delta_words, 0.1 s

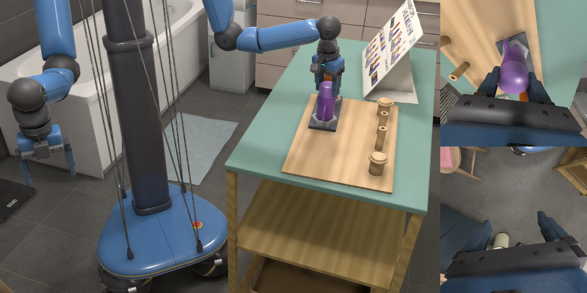R -434 705 889, 0 100 0, 93 0 37, 94. L 341 741 1362, 12 99 10, -67 0 74, 56. Base. Camera 886, -1 58 82, 100 2 0

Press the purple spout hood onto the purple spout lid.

R right 4 near 1 tipaway 0 L down 21 tipaway 0 close 8 B500500500
